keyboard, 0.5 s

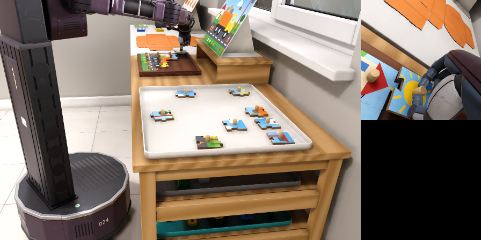R 12 376 1620, -1 100 -1, 2 1 100, 3, tips 15 27 90, 16 48 91, 6 38 54, -8 35 48, -18 34 44. Base. Camera 1161, 1 43 90, 100 -2 0

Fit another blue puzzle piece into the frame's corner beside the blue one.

> f2 x3
